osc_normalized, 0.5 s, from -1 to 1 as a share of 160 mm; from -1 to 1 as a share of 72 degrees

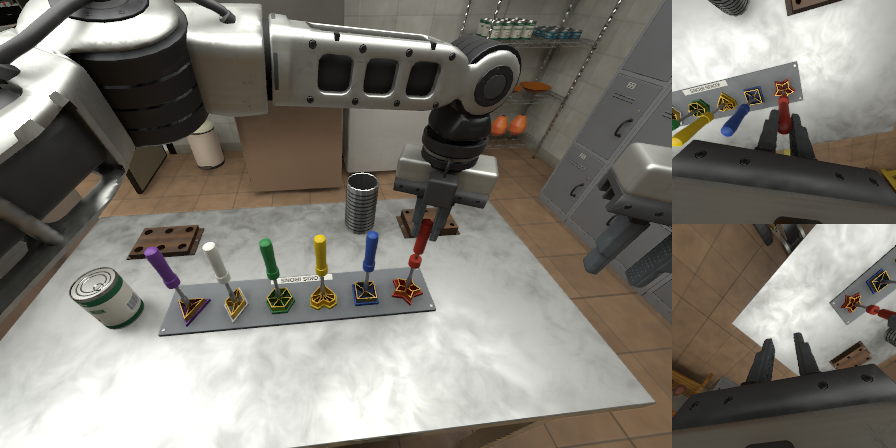R 317 -286 229, 0 0 -100, 39 92 0, 28. L 421 -115 175, 0 0 -100, -30 -95 0, 16. Base. Head 3 43. Camera 123 4 457, 73 4 -68, 5 -100 0

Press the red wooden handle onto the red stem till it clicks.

[0.000, 0.000, 0.000, 0.000, 0.000, 0.000, 0.49, -0.002, 0.000, -0.107, 0.000, 0.000, 0.000, 1.00, 0.000, 0.000, 0.000, 0.000, 0.000]
